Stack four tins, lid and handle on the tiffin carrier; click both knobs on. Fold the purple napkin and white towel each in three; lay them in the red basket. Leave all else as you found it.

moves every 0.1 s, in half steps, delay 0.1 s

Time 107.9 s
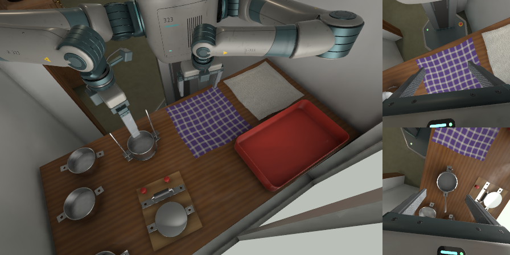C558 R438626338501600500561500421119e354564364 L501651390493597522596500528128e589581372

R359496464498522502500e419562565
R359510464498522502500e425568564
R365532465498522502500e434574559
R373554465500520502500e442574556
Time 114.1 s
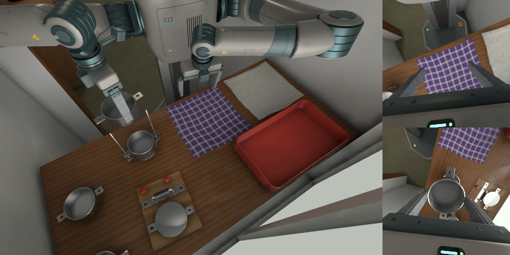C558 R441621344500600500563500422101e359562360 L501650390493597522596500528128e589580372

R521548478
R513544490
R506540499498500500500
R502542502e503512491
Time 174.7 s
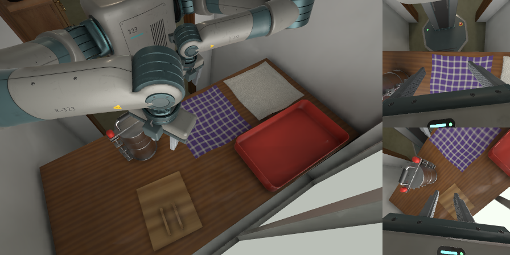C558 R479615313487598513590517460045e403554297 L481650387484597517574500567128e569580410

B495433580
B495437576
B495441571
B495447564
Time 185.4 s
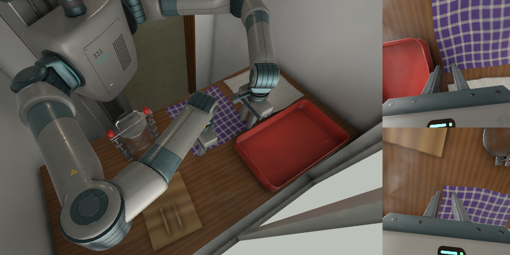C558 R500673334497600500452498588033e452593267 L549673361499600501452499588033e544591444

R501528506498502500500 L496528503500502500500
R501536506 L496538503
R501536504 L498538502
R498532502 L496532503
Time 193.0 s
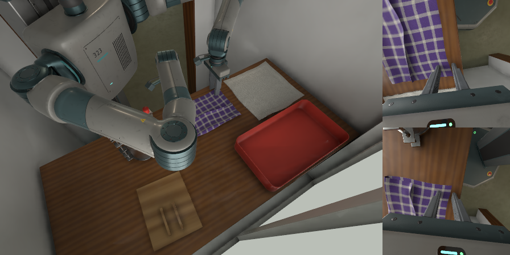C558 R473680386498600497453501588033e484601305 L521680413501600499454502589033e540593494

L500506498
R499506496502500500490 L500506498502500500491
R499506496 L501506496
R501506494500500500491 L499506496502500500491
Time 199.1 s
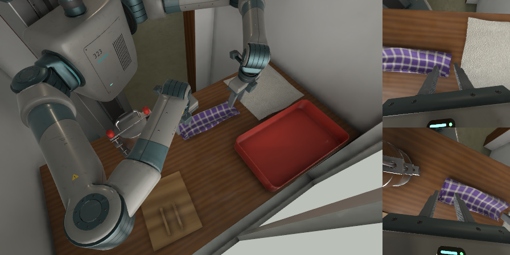C558 R484669357501599517580490559045e453596268 L539669387491599510580501560045e545594466

R491498507492526503500
R494498503
hold
hold
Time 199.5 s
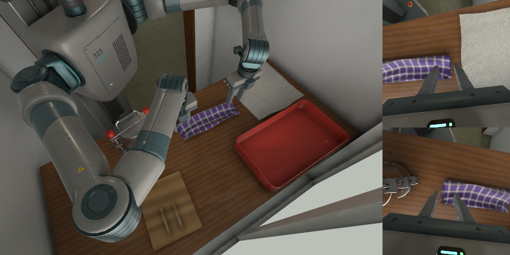C558 R483669358501599512588493547045e456594269 L539669389489599507587506548045e545595469

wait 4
R500498502 L498496502
hold
hold
hold
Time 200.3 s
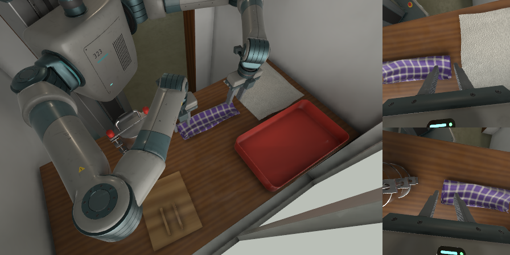C558 R483669358501599512588493547045e456594270 L539669389489599507587506548045e545595469

hold
R498518502502502500500e497510496 L501518494498504500500
R500538502 L502538489e502520488
R500552502 L502552489498504502500e502526486
R500554500 L501554492
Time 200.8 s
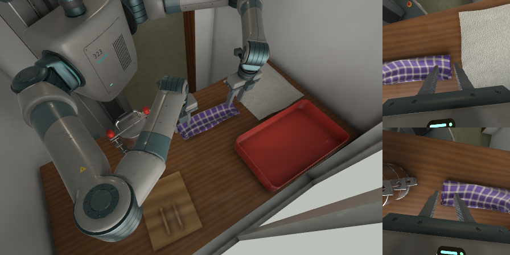C558 R484673358501599513588493546045e456597270 L539673388489599507588507547045e545597468

R498546500 L500548498
R496536501 L498538498
R496522503 L498524500
R498512502500502500491 L498512500500502500491
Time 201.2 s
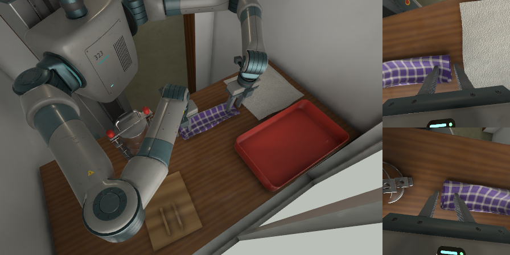C558 R484679358501599513588493546045e456601270 L540679387489599507588507547045e545600467

R501508504 L496508499
R509506507502502500489 L491508495500502502486
R511506508502500500500 L489506496
R513506508502500498490 L487506494498500500490
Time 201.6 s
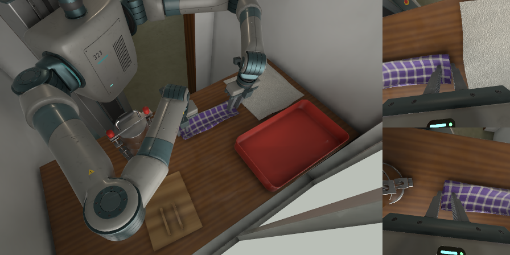C558 R483680358499599512589495546029e457601270 L539680387489599507588506546028e545600466

R516506510 L483506493498500502500
R511506506502500498491 L485506494498500502491
R511506506 L483506495
R509506507502500500494 L487506496500500502495
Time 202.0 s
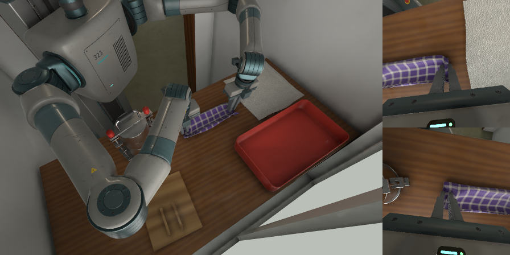C558 R486680359501599513589493546012e458602271 L537680386489599506588507546011e545600466

R509506507502500500494 L485506496500500500495
R509508507 L487506496
hold
hold
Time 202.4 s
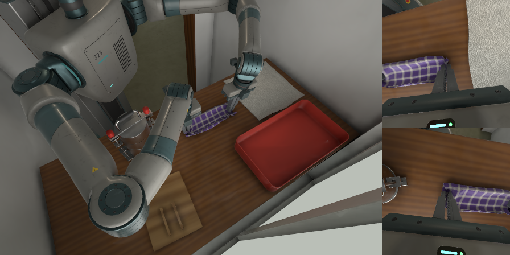C558 R487679360501599513589493546007e458602272 L536680385489599506588507546004e545600465

R500502502 L496500501
R500496502 L496496501
L496494501
hold
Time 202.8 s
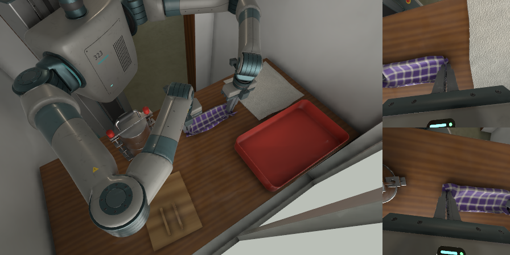C558 R488679360501599514589493546004e459602272 L536679385489599506588507546004e545600465

R498498500
hold
hold
hold
R502474498 L504472499
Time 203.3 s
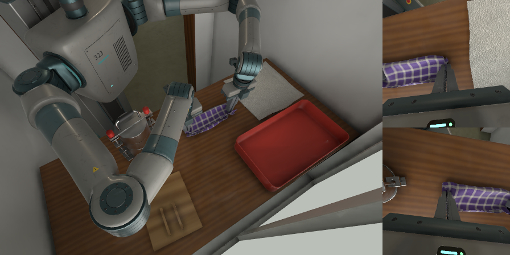C558 R488679360501599514589493546003e459601272 L535679385489599506588507546004e545600465

R505446495498500500500 L510446500
R509416493 L516416499
R513400492496498499500 L520402499498498498500
R522394488496498499500 L530396495
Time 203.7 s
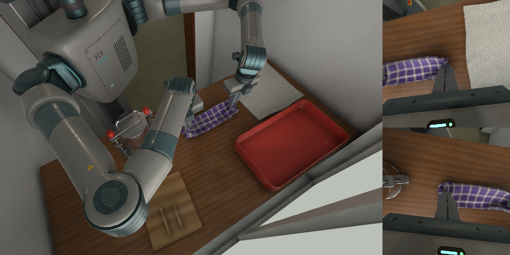C558 R489668359501599513589493546002e458594272 L538669385489599506588507546004e545595466

R536396484493498497500 L543396491495498497500e494446501
R563412476491498497500 L566410483493498495500
R590430468489498496500 L589428474491498493500
R613456462487498496500 L612452466491498491500
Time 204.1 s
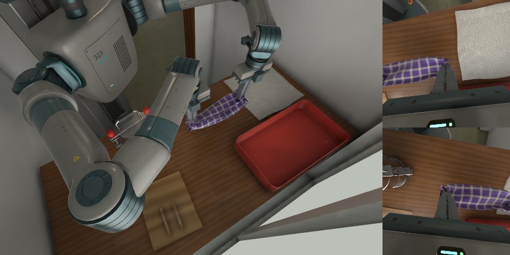C558 R498654356503600509588494547002e458584274 L547654383491600502588507547004e544587466

R629476457487498494500e532482535 L630474461489498492500
R637490454485498494500 L639488458488498490500
R640494454485498492500 L641494458486498488500e502508447
R640498454483498493500 L641498458486496486500e501510441
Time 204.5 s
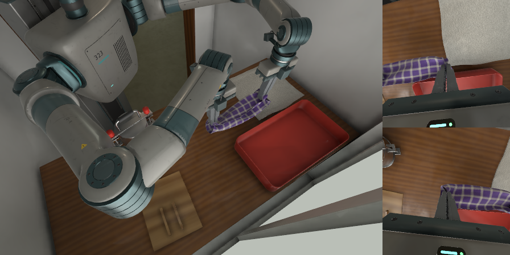C558 R519651349504600502587495549002e464582280 L568651376495600496588507548004e544588459

R640500454482500491500 L641500458486496486500e499510431
R640502454482498491500 L643502457486496486500
R638508452482498491500 L639508458486498486500
R623526456484498490500 L624528462488498488500
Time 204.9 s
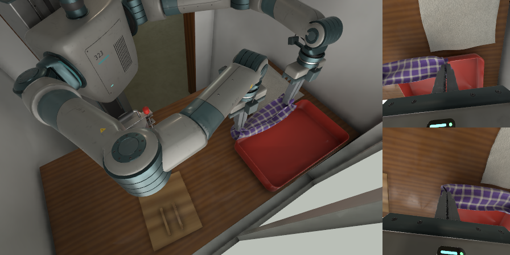C558 R541651341508599493587497550002e472582290 L591651369500599488587506549004e544590448

R602548464487500492500 L602550468490498489500
R569570477491500493500e532546537 L570572479493498491500
R542584485e524550525 L540582486
R521590493e516552514 L519590493
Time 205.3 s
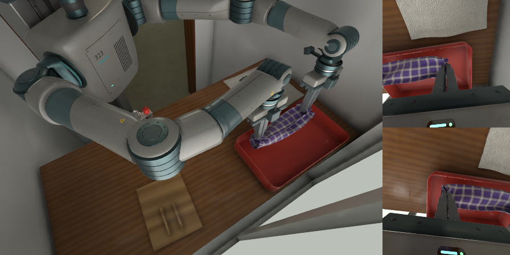C558 R555660337510599488586497550002e478588297 L605660365504599483587505549004e543596438

R510592496e514554510 L510588496
R506584497 L506582499
R502572498500500498528 L502570500500500498526
R500546500 L500546500
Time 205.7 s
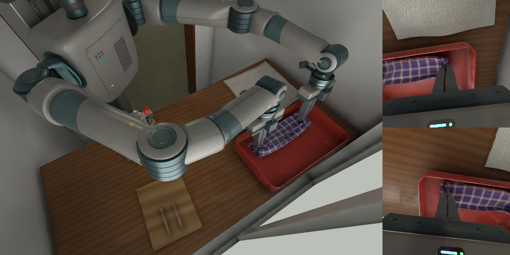C558 R557674336511599487586497550014e479596298 L607674364505598483587504549006e543604437

R498524500 L498524500
hold
R496500499500500500500 L498498502502500498500
R484490490495500509500 L509490509507498491500
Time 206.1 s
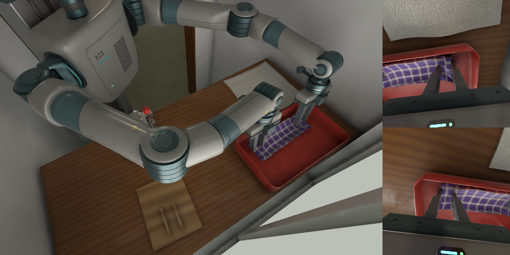C558 R557677336511599487586497550030e479597297 L607677364505598483587504549030e543606437

R471480484491502518500 L523478515509498482500
R465460481487502522500e509492521 L529460518513498478500e499466496
R467440483487502520500e513462528 L527440520511498478500
R476420488490502514500 L519418515508498485500
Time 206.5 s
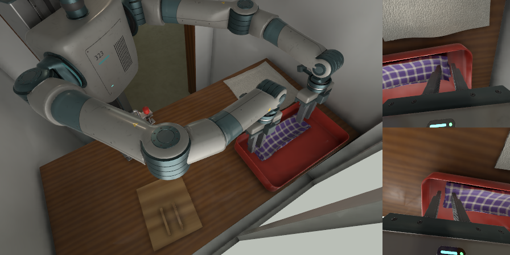C558 R553673334502598482586508550030e480595300 L611672367515598489586492550030e543601438

R485408492 L507408509
R491414497 L501412504
R496428499 L498426500
R498452498 L496454499
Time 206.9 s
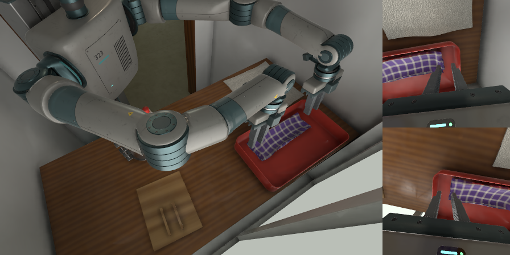C558 R551659333499598480586511549030e480586301 L612659368519598491586488550030e543594438

L498474500
hold
hold
hold
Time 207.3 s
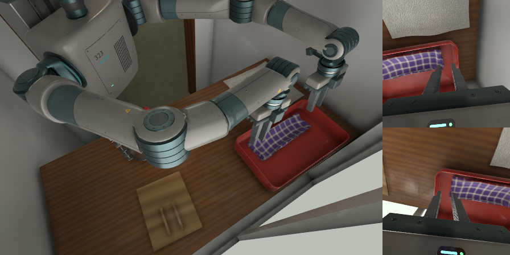C558 R551656333498598479586512549030e480585301 L613656368519598491586488550030e542593438

hold
hold
hold
L496498501
hold
L494498499
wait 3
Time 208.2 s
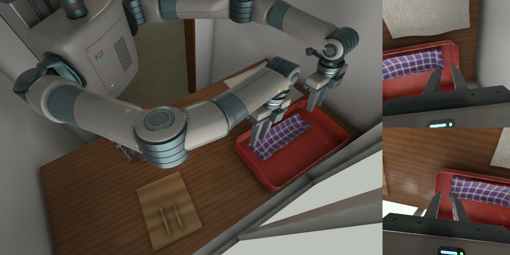C558 R551656333498598479586512549030e480585301 L612656368519598491586488550030e542593438

B501501499
B506506490
B513515475
L500500500 B518521465
B516519470
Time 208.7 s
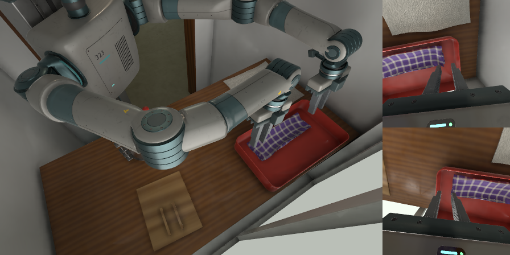C558 R552656327498598479589511545030e479585299 L614656359519598490588488546030e550593431

B509509485
hold
hold
hold
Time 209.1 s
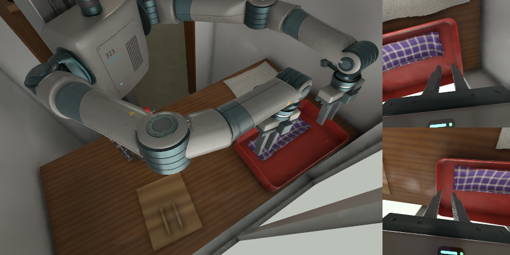C558 R553656324496598480590512541030e479584298 L617656353518598489590488543030e553592429

hold
hold
hold
hold
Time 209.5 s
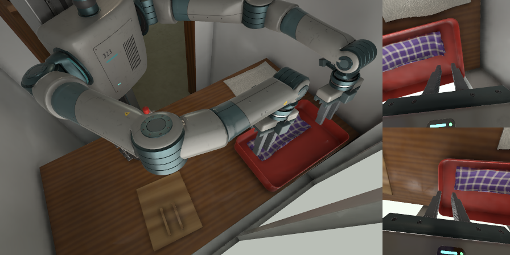C558 R553656323496598480590512541030e479585298 L617657353518598489590489543030e553593429

hold
hold
hold
R499498504
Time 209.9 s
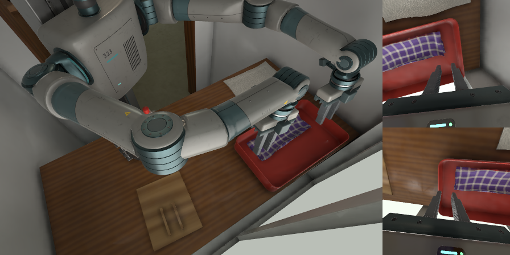C558 R553656323497598480590512541030e479585298 L617656353518598489590488543030e553593429

R496498527504500499500 L494498503
R497498555506498497500 L491496507
R496498590509496494500 L491496509
R498498616513496494503 L490496512
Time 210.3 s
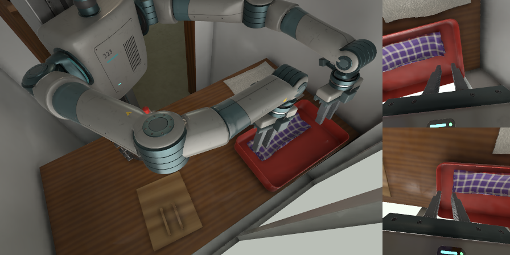C558 R553656330498598482590510542030e480585300 L616656354518598489590488543030e554593430

R497496632515496494500e524508539 L489496510
R496496638515496494500e528504546 L489496510
R496496640515496494500 L491496509
R496496640517496493503 L491496509
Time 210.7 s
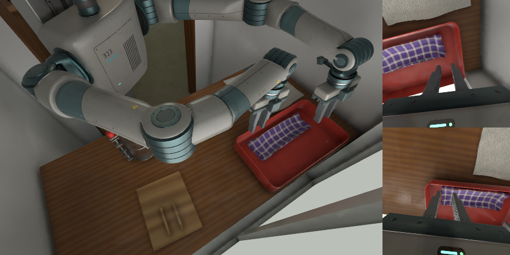C558 R553656351502599490589503545033e484585306 L615656355518598489590488543030e554592433

R496498642517496493500 L491496509
R496498642517496493500 L491498507
R496502638515496494500e527516558 L491496507500500498500
R495506634515496494500e528514562 L491496507
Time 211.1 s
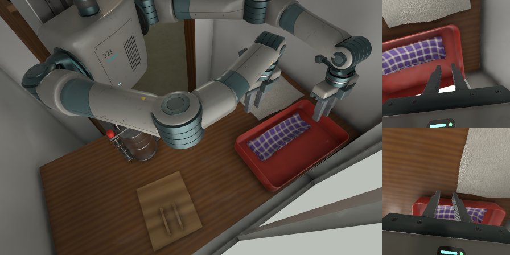C558 R553656374505600498588496546036e489587315 L614656356518598489590488543030e555592435

R496514626511496494500 L491496507
R496522616510498496500 L491496507
R495528596 L491498507
R496528578 L491498507
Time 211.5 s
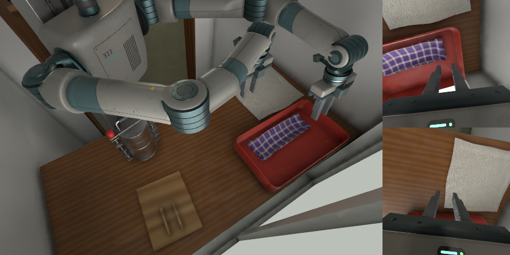C558 R553659393507600504588492547036e493590325 L613656358519598489589488543030e555592438

R496520549
hold
hold
hold
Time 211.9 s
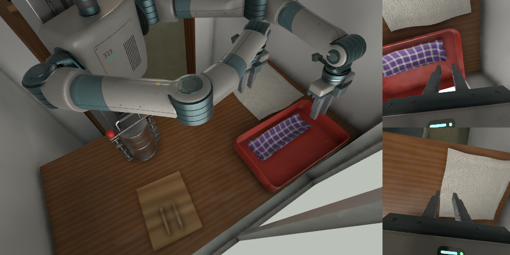C558 R552662399507600504588492547036e494592330 L613656358519598489589488543030e556592439

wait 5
R496498499
hold
hold
hold
R493516497
R491536495
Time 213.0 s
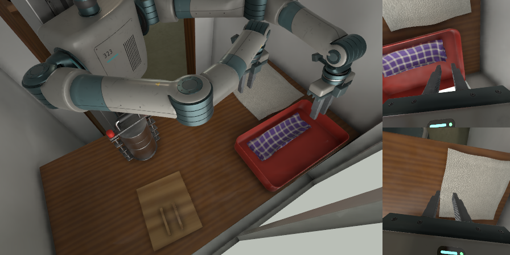C558 R552662399507600504588491547036e494592330 L613656358519598489589488543030e556592439

R491560495
R493570497e501542496
R496568499e502540500
R496558499e502534502
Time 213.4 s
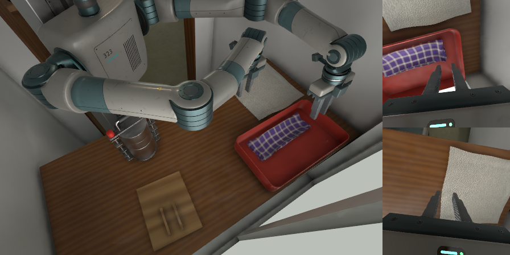C558 R551671398507600504588492547036e494598329 L613656358519598489589488543030e556592439

R496546501
R498536498
R498522500500500498500
R498510500500500498491
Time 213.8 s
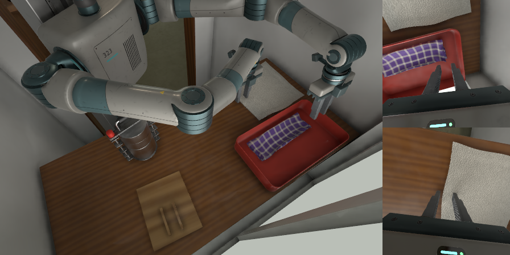C558 R551679398507600504588492547036e495602329 L613656358519598489589488543030e556592439

R500502502
R502502502500500500491
R507502503
R507502505500500500491
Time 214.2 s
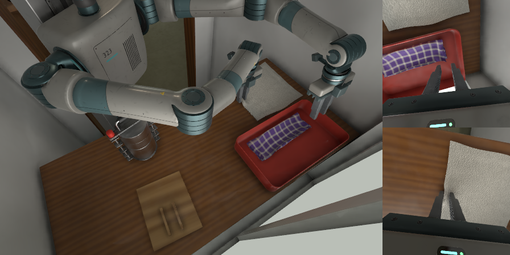C558 R552680399508600504588491547018e495602329 L613656358519598489589488543030e556592439

R509502505
R507502505500500500495
R509502505
R507502505
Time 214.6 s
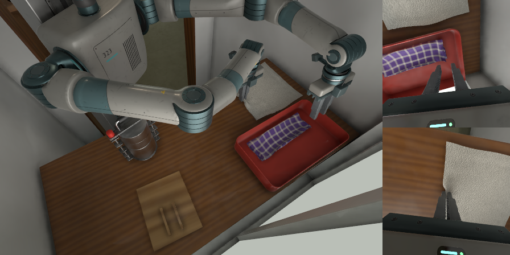C558 R553679400508600504588491547004e495602331 L613656358519598489589488543030e556592439

R505502503
hold
R500496500
R500490500
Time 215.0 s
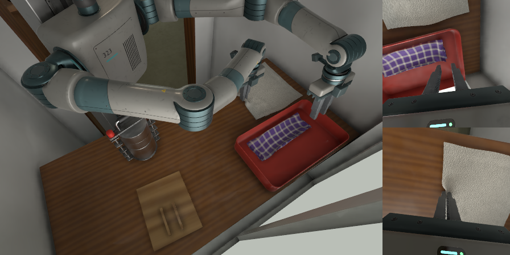C558 R554679400508600504588491547004e495602332 L613656358519598489589488543030e556592439

hold
hold
hold
hold
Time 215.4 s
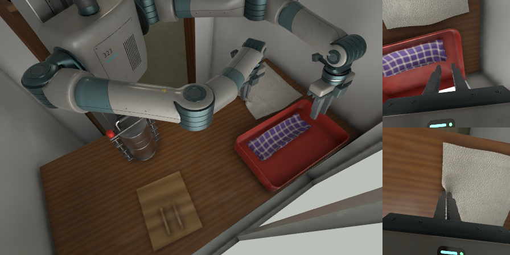C558 R555679400508600504588491547004e496602332 L613656358519598489589488543030e556592439

hold
hold
R478492487
R457488474
R431488458e481486432
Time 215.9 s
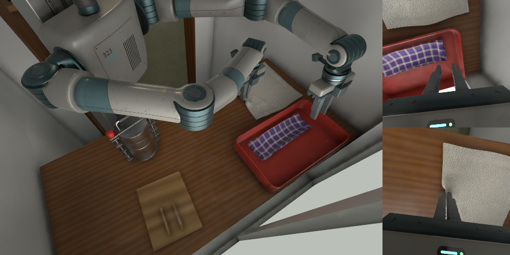C558 R554678400508600504588491547004e495602332 L613656358519598489589488543030e556592439

R412492445e472488413
R401496439e465488404
R397498435e463490409
R406498442
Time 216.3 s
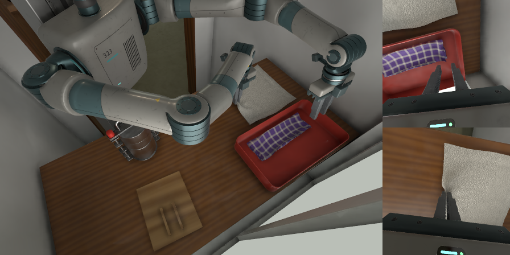C558 R540677391509599504587490547004e490598315 L613656358519598489589488543030e556592439

R422498452498500502522
R447500470
hold
R487500494
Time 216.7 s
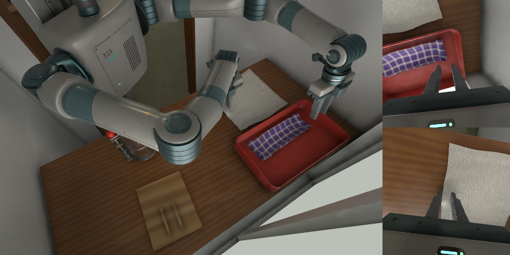C558 R529677384509600504588490547026e486597307 L613656358519598489589488543030e556592439

R491498497 L496498503500502500500
R480490491 L491498507502514502500
R469482483500498500500 L484500513505528503500
R466466475500492500500 L480502517507540503500
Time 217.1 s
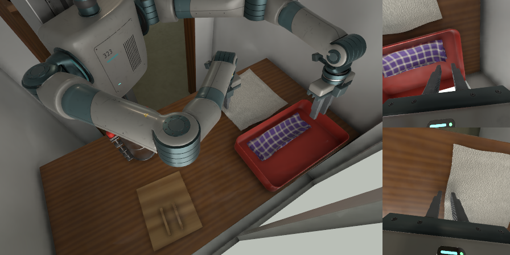C558 R527677384508600504588491547026e485597305 L613656359518598489591488540030e556592440

R471456472500482500500 L477504520507546505500
R486460474500470500500 L477504520509546505500
R501472478500460502500 L477506522509546505500
R511486480500454502500 L477506522509546505500e501504506
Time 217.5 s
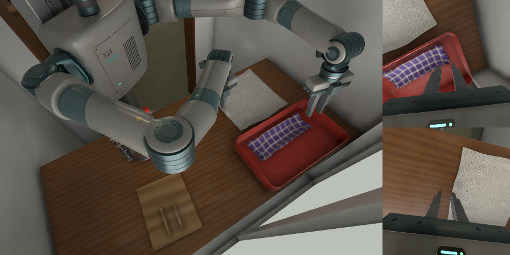C558 R524671379508600505582491556026e482593300 L610657362513599489598489516030e556593443

R517492479500452502503 L477506524509548505503e501502506
R519494481500452500500 L477504524509548505500
R519494481500452500500 L477502522509548505500
R519494481500452500500 L479502522509546505500
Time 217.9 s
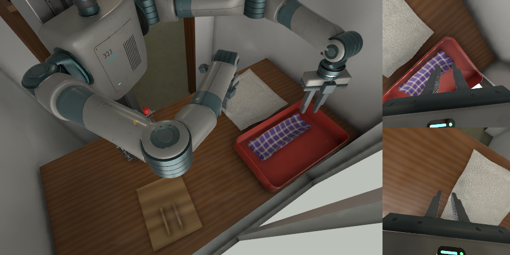C558 R526670376506600507565491576029e481594298 L606658366508599491599491489033e557593445

R521496480500452500500 L477504524509546505500
R521496480500452498500e497506494 L477504524509546505500
R521496480500450498500e500506498 L477504524507546505503
R519496481500450498503e500500500 L477504524507546507500
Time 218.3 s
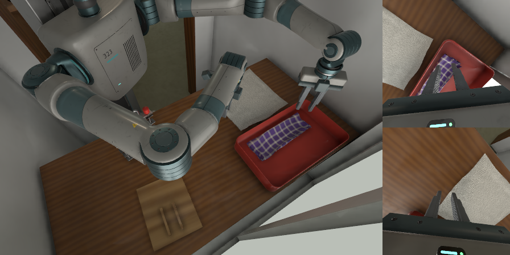C558 R530669373504600508542491590029e480595298 L603659369503600494593495464033e557594447

R519496479500450500500e500504500 L479504523509546505500
R519496479500452500500e503506504 L479504523509546505500
R521494478500452500500e502512502 L479502523509548505500
R519494481500452500500e505510505 L477502524509548505500
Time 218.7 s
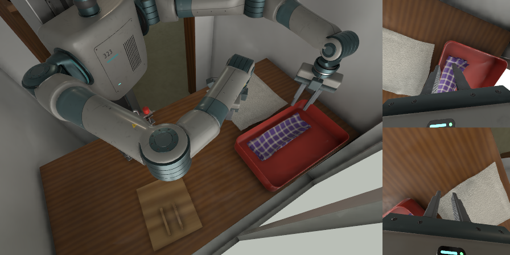C558 R534669370501600509516491598032e480596298 L601660373499600498581499441036e557594448

R519496481500452500500 L477504524509548505500
R519496479500452498500 L476506526509546505500
R519496479500450498503 L476510530509544505500
R519494479500450498500 L468518540507540505500
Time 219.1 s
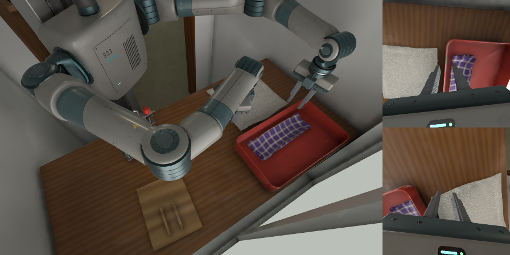C558 R537668367499600509493491599032e481597298 L598661377497600503565504424036e557594449

R519494481498450500500 L459526549507534503500
R519496481498452500500 L456532556505522503500e503514556
R519496481500454500500 L458530553
R512496486500466500500 L469522537
